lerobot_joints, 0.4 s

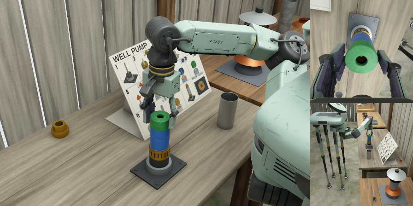R joints 61 113 -61 121 -55 101 -39, 561 48 188, 0 0 -100, -95 -31 0, 60. Torso joints 572. Base. Camera 4 546 740, 63 -54 -56, -64 -77 2
{"j1.pos": 61.0, "j2.pos": 113.2, "j3.pos": -60.9, "j4.pos": 120.7, "j5.pos": -54.8, "j6.pos": 100.7, "j7.pos": -39.1, "grip.pos": 50, "t1.pos": 571.8, "forward.pos": 0.0, "left.pos": 0.0, "turn_left.pos": 0.0}

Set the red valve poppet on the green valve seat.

{"j1.pos": 60.4, "j2.pos": 115.6, "j3.pos": -57.7, "j4.pos": 116.0, "j5.pos": -51.7, "j6.pos": 104.3, "j7.pos": -40.1, "grip.pos": 57, "t1.pos": 571.9, "forward.pos": -0.1, "left.pos": 0.0, "turn_left.pos": 0.0}
